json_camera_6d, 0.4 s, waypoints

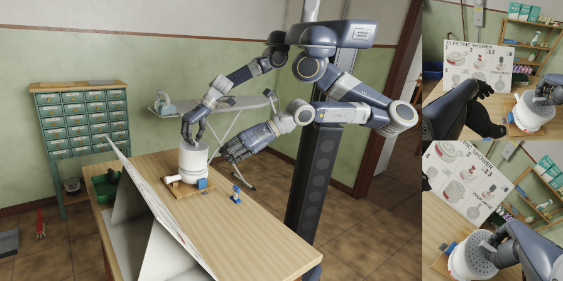R -68 0 929, -12 93 35, -82 11 -57, 9, tips 15 33 124, 21 56 126, 4 56 125, -12 50 122, -27 53 109. L 69 26 803, -53 47 71, 70 -24 68, 76, tips 15 -1 124, 21 -92 126, 4 -93 126, -12 -92 122, -27 -94 107. Base. Camera 536, 5 -92 -38
{"right": {"position": [-0.068, 0.000, 0.929], "rotation": [0.564, 0.355, -0.746, -0.817, 0.111, -0.565], "gripper": 0.009, "thumb": [0.015, 0.033, 0.124], "index": [0.021, 0.056, 0.126], "middle": [0.004, 0.056, 0.125], "ring": [-0.012, 0.050, 0.122], "little": [-0.027, 0.053, 0.109]}, "left": {"position": [0.069, 0.026, 0.803], "rotation": [-0.484, -0.852, 0.201, 0.695, -0.236, 0.679], "gripper": 0.076, "thumb": [0.015, -0.001, 0.124], "index": [0.021, -0.092, 0.126], "middle": [0.004, -0.093, 0.126], "ring": [-0.012, -0.092, 0.122], "little": [-0.027, -0.094, 0.107]}, "base": [0.000, 0.000, 0.000]}

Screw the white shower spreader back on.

{"right": {"position": [-0.069, 0.015, 0.936], "rotation": [0.558, 0.324, -0.764, -0.825, 0.123, -0.551], "gripper": 0.000, "thumb": [0.018, 0.050, 0.119], "index": [0.020, 0.045, 0.121], "middle": [0.004, 0.051, 0.123], "ring": [-0.012, 0.050, 0.122], "little": [-0.028, 0.053, 0.109]}, "left": {"position": [0.069, 0.026, 0.803], "rotation": [-0.486, -0.853, 0.190, 0.691, -0.243, 0.681], "gripper": 0.077, "thumb": [0.015, -0.001, 0.124], "index": [0.021, -0.092, 0.126], "middle": [0.004, -0.093, 0.126], "ring": [-0.012, -0.092, 0.122], "little": [-0.027, -0.094, 0.107]}, "base": [0.000, 0.000, 0.000]}
